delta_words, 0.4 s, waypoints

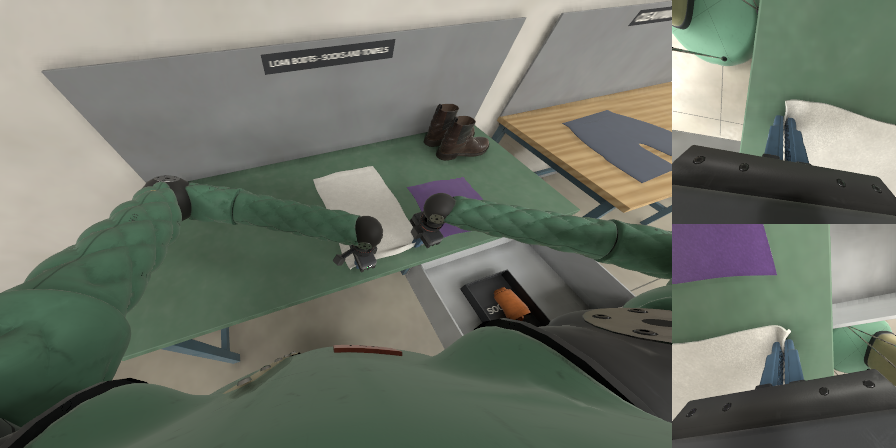R 291 702 419, -2 100 5, 34 5 -94, 4. L 75 699 335, -1 100 5, -34 -5 94, 5. Base. Head -8 54. Camera 916, 0 81 58, 100 0 0

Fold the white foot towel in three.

R left 14 up 50 away 41 tipnear 5 tipright 2 close 3 L left 15 up 49 away 41 tipnear 5 tipright 2 close 4 B500500500
